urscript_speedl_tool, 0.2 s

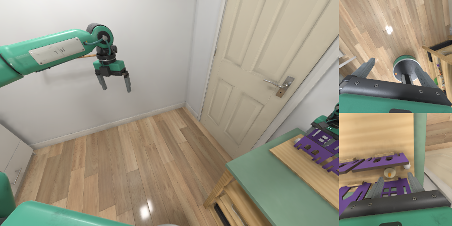R 749 532 396, 7 100 4, -42 0 91, 65. L -243 299 510, 0 100 0, 98 0 -18, 110. Base. Head 10 41. Camera 620, 0 66 75, 100 0 0

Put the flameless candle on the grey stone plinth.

speedl(in_tool([-0.002, -0.006, 0.004, 0.00, 0.00, 0.00]), a=5) # right
rq_move(105) # right
speedl(in_tool([0.000, 0.000, 0.000, 0.00, 0.00, 0.00]), a=5) # left
rq_move(0) # left
set_base([0.000, 0.000, 0.00])
set_head([0.00, 0.00])
